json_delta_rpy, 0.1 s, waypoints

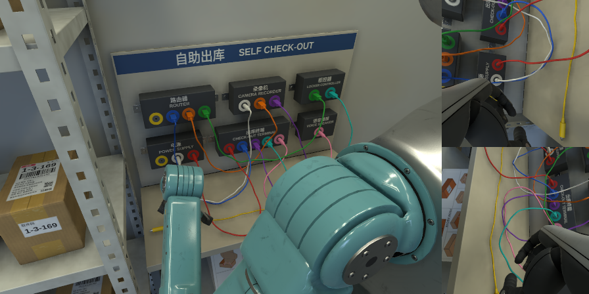R 375 -164 96, 22 -44 -87, 81 58 -9, 11, tips 18 29 107, 17 65 108, 6 44 74. L 478 349 126, 33 47 -82, -84 54 -2, 11, tips 18 -29 106, 18 -66 108, 6 -44 74. Base. Camera -62 400 625, 78 -30 -54, -38 -93 -2

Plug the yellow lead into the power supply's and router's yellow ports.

{"right": {"position": {"x": -6.3, "y": -28.2, "z": -11.6}, "rotation": {"roll": 0.4, "pitch": -1.0, "yaw": -5.4}, "grip": 0.12, "thumb": {"thumb_x": 0.1, "thumb_y": 0.2, "thumb_z": 0.0}, "index": {"index_x": -0.1, "index_y": -0.2, "index_z": -0.2}, "middle": {"middle_x": 0.0, "middle_y": 0.1, "middle_z": 0.2}}, "left": {"position": {"x": 3.9, "y": 9.5, "z": -11.6}, "rotation": {"roll": -1.0, "pitch": 0.8, "yaw": 5.4}, "thumb": {"thumb_x": -0.1, "thumb_y": 0.1, "thumb_z": 0.0}, "index": {"index_x": -0.2, "index_y": -0.7, "index_z": -0.1}, "middle": {"middle_x": 0.0, "middle_y": -0.1, "middle_z": -0.6}}, "base": {"forward": 0.6, "left": -0.1, "turn_left": 0.0}}
